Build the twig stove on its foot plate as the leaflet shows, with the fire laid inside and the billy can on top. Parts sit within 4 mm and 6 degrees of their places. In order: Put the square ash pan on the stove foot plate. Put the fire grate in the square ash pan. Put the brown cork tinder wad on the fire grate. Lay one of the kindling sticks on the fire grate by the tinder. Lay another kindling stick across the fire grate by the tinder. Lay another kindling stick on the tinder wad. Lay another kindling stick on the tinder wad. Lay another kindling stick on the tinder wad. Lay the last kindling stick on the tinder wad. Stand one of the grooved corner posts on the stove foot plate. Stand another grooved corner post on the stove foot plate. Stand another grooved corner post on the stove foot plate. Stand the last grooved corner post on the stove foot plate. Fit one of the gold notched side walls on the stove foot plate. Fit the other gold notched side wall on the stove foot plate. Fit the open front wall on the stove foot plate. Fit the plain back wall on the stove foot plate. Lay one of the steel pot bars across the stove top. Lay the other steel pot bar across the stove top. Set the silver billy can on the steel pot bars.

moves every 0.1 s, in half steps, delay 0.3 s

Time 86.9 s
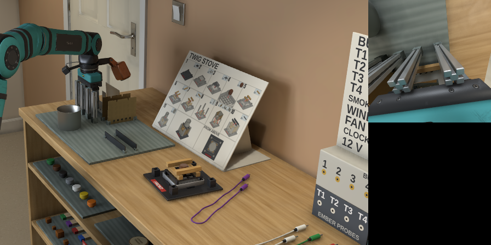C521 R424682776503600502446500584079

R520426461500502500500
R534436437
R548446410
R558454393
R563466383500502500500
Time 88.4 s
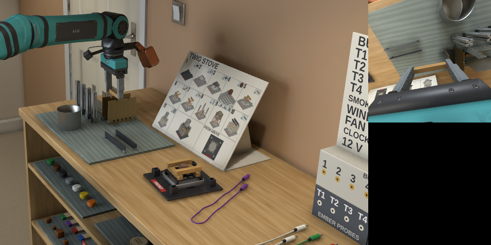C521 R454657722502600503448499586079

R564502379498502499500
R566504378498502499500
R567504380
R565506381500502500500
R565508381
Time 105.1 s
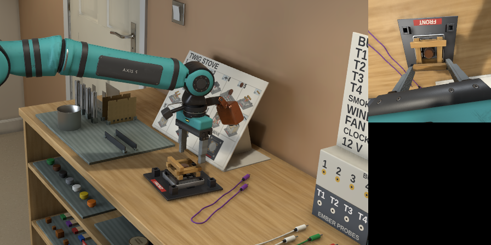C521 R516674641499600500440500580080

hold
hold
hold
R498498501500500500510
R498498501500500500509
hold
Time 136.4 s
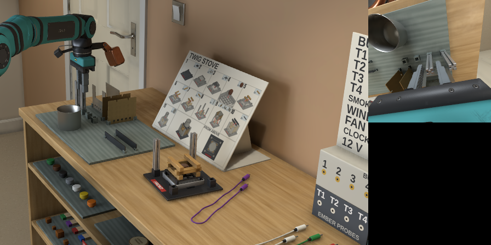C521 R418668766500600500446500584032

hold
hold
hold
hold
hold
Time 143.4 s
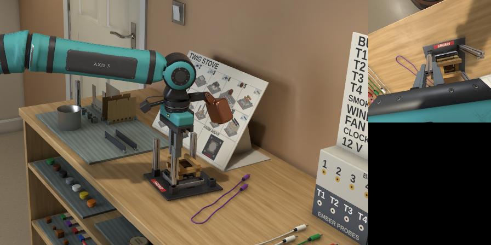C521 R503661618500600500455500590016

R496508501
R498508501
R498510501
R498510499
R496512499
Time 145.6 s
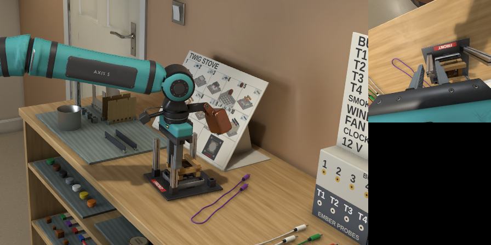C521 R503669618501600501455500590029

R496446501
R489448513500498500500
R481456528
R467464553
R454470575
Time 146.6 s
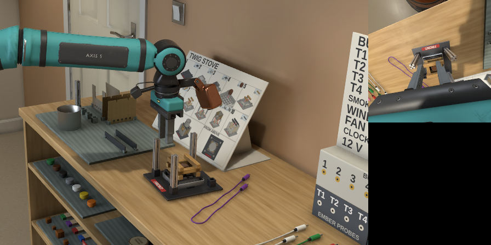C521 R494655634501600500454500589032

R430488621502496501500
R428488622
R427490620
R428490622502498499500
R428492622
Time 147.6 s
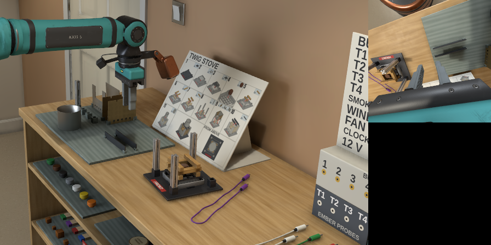C521 R466651683501600500451501587032

R430496621502496501500
R430498623
R428500623
R428500622500498500500
R430500621
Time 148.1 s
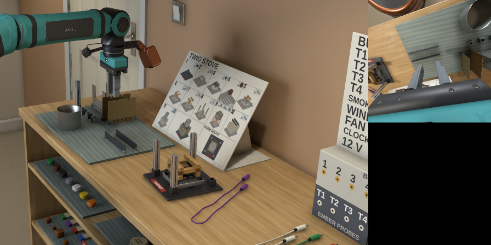C521 R450650711500600500449500586032

R430500621501498502500
R432502620502498501500
R430504621502498501500
R430504621502498501500
R430508621501498502500
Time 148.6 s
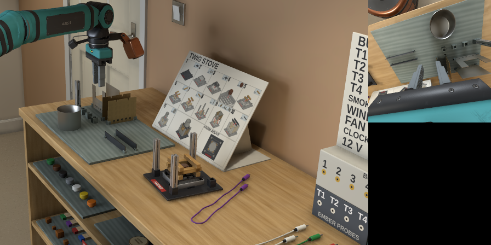C521 R435651736500600499448501585032

R432510620501498502500
R434512616
R438514606502496501500
R448518589
R459520569
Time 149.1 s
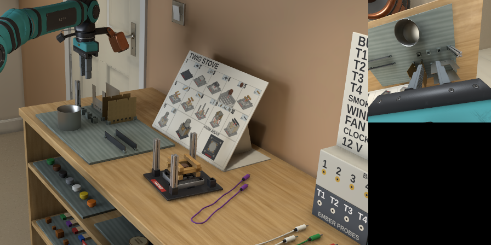C521 R420653762500600499447501585032

R475522544
R485522523
R496514507500500500500
hold
hold
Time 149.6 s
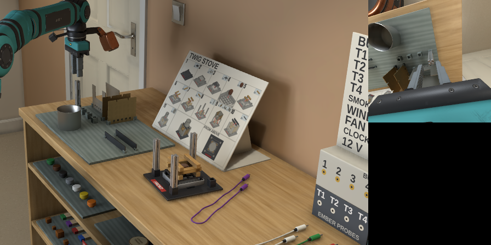C521 R412657776500600500445500584032

hold
hold
hold
hold
R503498495
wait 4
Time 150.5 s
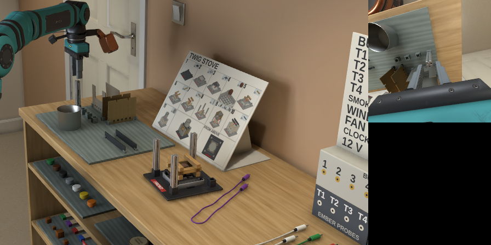C521 R412658777500600500445500584032

R499508496
R499520496502502499500
R501534496
R501538496
R501538498500500500500
R499530498
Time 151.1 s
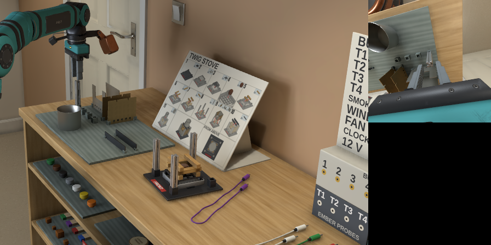C521 R412661776500600500446500584032

R499522498
R499514498
R501506496
R501502498
hold
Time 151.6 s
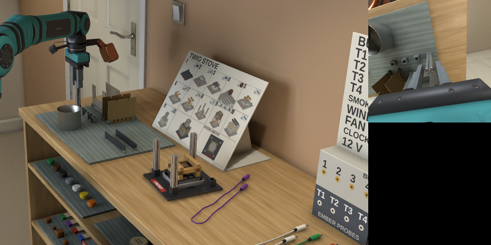C521 R412668776500600500446500584032

hold
R499496498500500500475
hold
hold
hold
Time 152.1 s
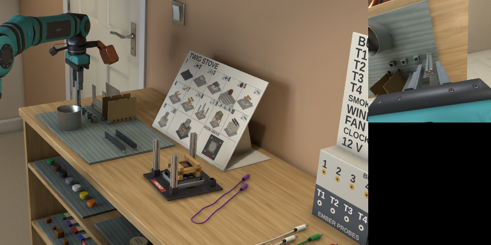C521 R412669776500600500446500584028

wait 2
R501488496
R501478496
R501462496
R501450496
R508438490
R516430477
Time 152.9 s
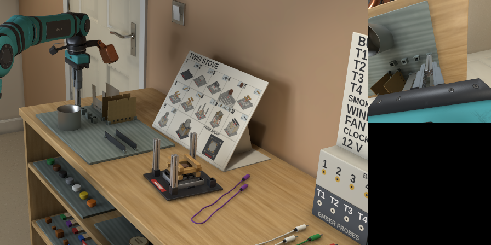C521 R412668776500600500446500584016

R535426455
R552426432500502500500
R567432413
R577440402500502500500
R580448397500502500500
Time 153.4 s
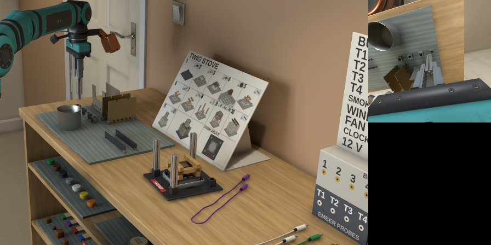C521 R416654772500600500446500584016

R583452394
R585456394499502498500
R584462392499502498500
R584464392
R584468392500502500500
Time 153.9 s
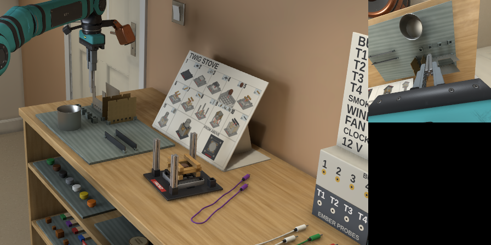C521 R432643752499600501447499585016

R586470391500504500500
R586474391
R586476389
R586478389498502499500
R586480389
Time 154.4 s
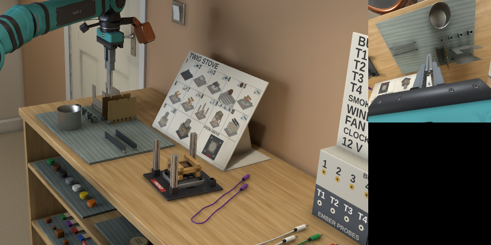C521 R450636730499600501449499586016

R586480391499502498500
R586482391499502498500
R588486391
R588490391499502498500
R588492389499504498500
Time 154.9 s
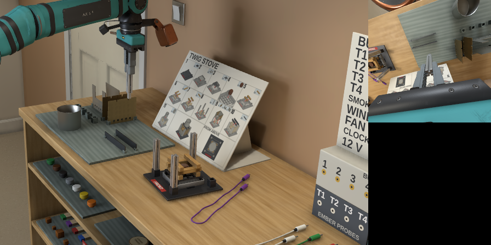C521 R469632707499600501450499587016

R586492389
R586496389
R586500391498502499500
R586504391
R586506391498502499500
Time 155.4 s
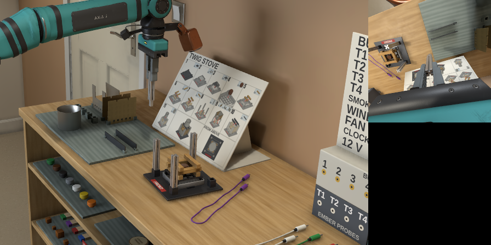C521 R487630684500600501452499588016

R586510391
R586516391499502498500
R586522391
R585530394499504498500
R581538397
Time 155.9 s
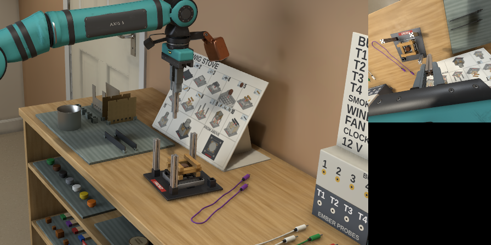C521 R506632661500600501453499588016

R577554402
R569568411498502501500
R553580429
R538588450
R520580474
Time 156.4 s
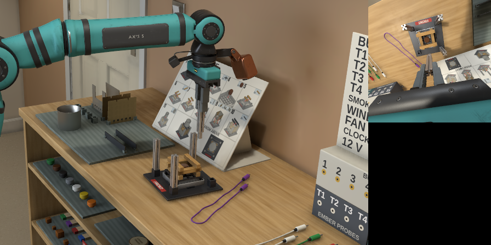C521 R524640640500600501455499589016

R507570488
R499552498
R498536501
R498520501
hold
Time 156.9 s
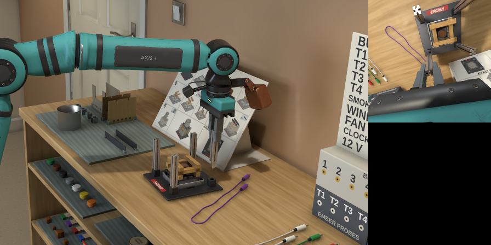C521 R530656631500600501455499589016

hold
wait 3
R496496501
R494496502
hold
hold
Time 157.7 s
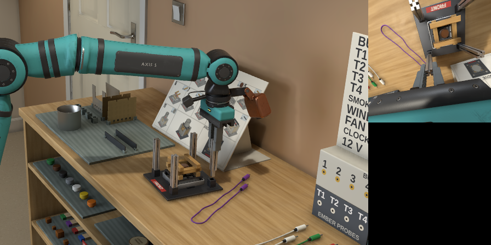C521 R531661631500600500455500589016

R496496501
hold
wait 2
R498500499
R496506499499500498500
R496510499
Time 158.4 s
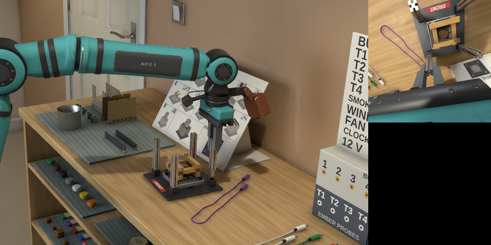C521 R530661632500600500455500589016

R496510499
R498508499
R498508499
R498508501
R498510501
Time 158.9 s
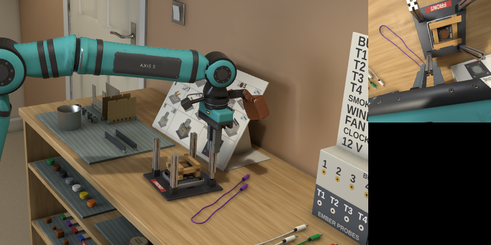C521 R530664632501600500455500589016

R498510501
R498512501
R496512499
R496512499
R496510499
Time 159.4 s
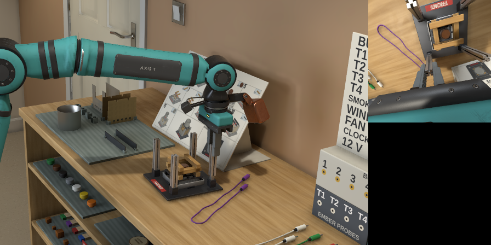C521 R530666632501600500455500590016

R498506501
hold
hold
R498498501500500500513
hold
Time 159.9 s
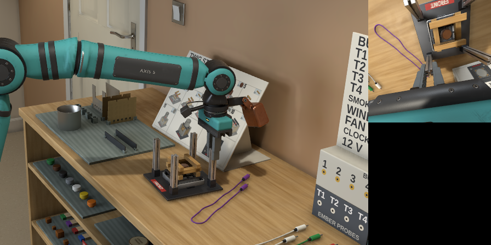C521 R530669632501600500455500590016

hold
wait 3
R496484499
R496470499
R496452499
R497444503
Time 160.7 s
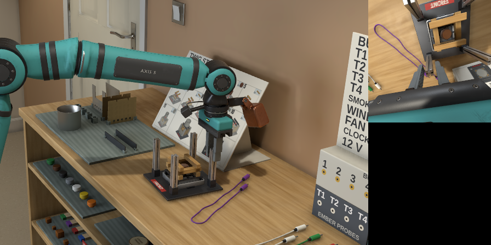C521 R530669632501600500455500590029

R490446515
R477454531
R460464557
R445470579500498500500
R434476601
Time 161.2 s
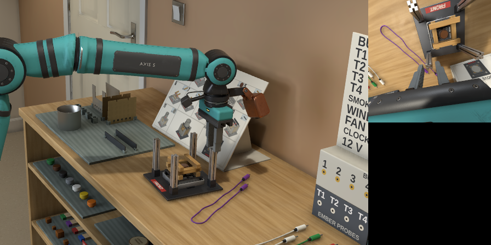C521 R529660633501600500455500590029

R429482611500496500495
R424486616
R423488619502496499500
R421490619
R423494619
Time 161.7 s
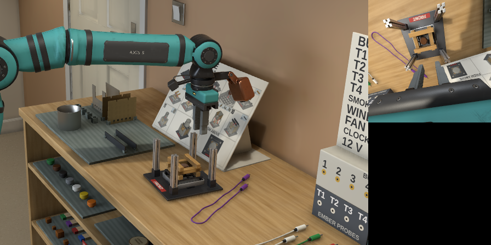C521 R519655649501600500454501589024

R421496619502498501500
R421498619501496502500
R421498621
R423500621500496500500
R423500621
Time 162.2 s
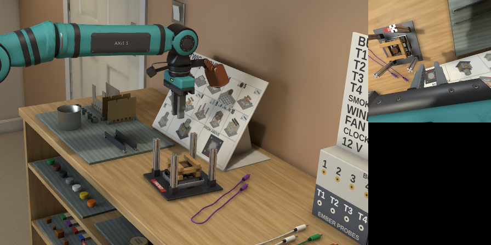C521 R501654676501600500452500588024

R423502619502496499500
R421504619
R421506619502496501500
R423508621
R423510621
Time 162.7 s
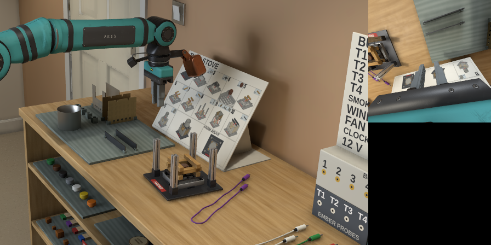C521 R485654702501600499450501587024

R425512620502498501500
R425514618502496499500
R427518613
R430522606
R441524589501498502500
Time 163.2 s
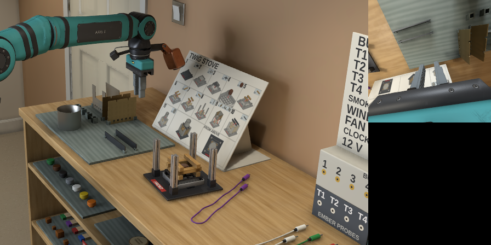C521 R471656724501600500449500586024

R453528571
R471528545
R482526526
hold
hold
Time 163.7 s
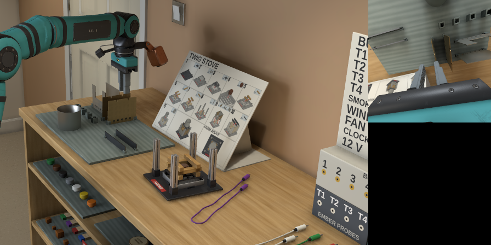C521 R456662747501600500447501585024

R499500498
hold
hold
hold
hold
R501498496
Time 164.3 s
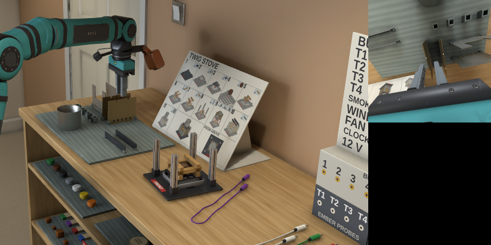C521 R455665749500600500447500585024

hold
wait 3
R501508498500498500500
R502520499
R502534499
R500538500
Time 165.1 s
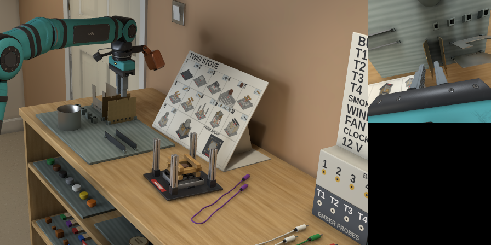C521 R455665749500600500447500585024

R499536498
R499530498
R499522498
R499514498
hold
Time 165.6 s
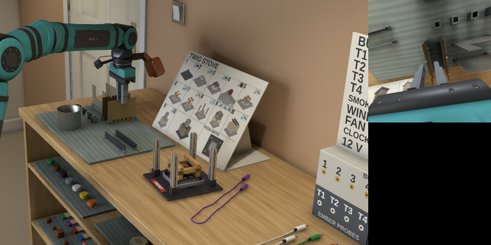C521 R455672749500600500446500584024

hold
hold
R499498498500500500476
hold
hold
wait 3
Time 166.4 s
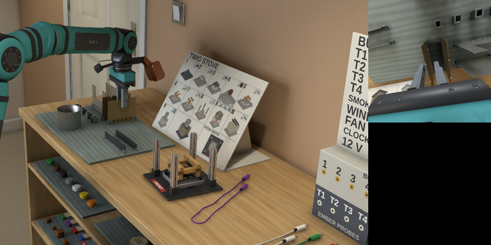C521 R456675749500600500446500584024

hold
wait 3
R499488498
R499478498
R499464498
R502456493
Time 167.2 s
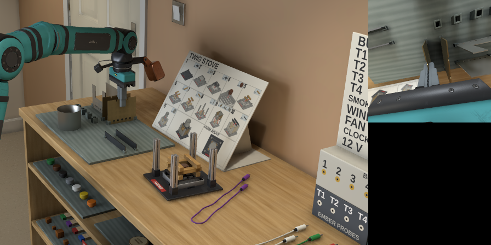C521 R455675749500600500446500584002

R509448479
R518444460
R531442431500502500500
R542442410
R549442393500504500500
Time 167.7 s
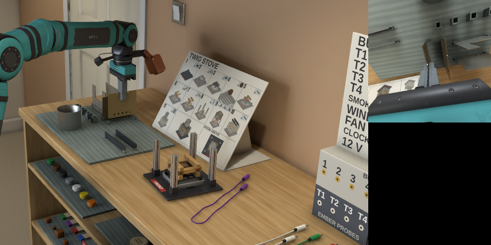C521 R457666746500600500446500584002

R555444383
R556450381500504500500
R558452378499504498500
R558456378499504498500
R557456376499504498500
